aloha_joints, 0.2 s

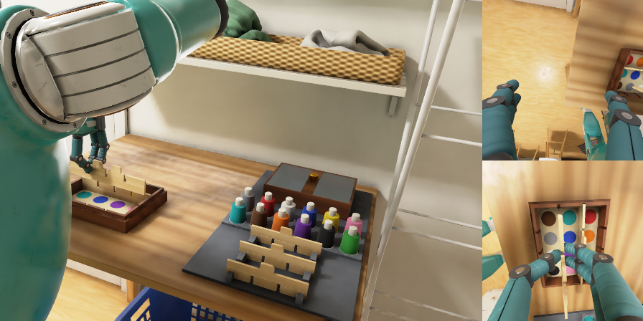R joints 112 28 -99 100 92 -64 99, 406 47 110, 7 2 -100, 99 -8 7, 0, tips 0 -9 145, 12 7 146, -12 7 146. L joints 118 86 -110 110 -75 71 -48, 441 327 209, 0 0 -100, 0 -100 0, 126, tips 0 75 145, 12 -74 147, -12 -74 147. Torso joints 459. Base. Camera -318 -494 498, 90 22 -38, 27 -96 8
[2.063, 1.500, -1.918, 1.928, -1.309, 1.239, -0.837, 1.00, 0.000, 0.075, 0.145, 0.012, -0.074, 0.147, -0.012, -0.074, 0.147, 1.957, 0.483, -1.731, 1.737, 1.606, -1.110, 1.722, 0.00, 0.000, -0.009, 0.145, 0.012, 0.007, 0.146, -0.012, 0.007, 0.146, 0.459, 0.000, 0.000, 0.000]

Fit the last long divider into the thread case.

[2.065, 1.500, -1.917, 1.930, -1.309, 1.239, -0.836, 1.00, 0.000, 0.075, 0.145, 0.012, -0.074, 0.147, -0.012, -0.074, 0.147, 1.938, 0.429, -1.738, 1.684, 1.590, -1.097, 1.726, 0.00, 0.000, 0.014, 0.131, 0.012, -0.011, 0.137, -0.012, -0.011, 0.137, 0.459, 0.000, 0.000, 0.000]
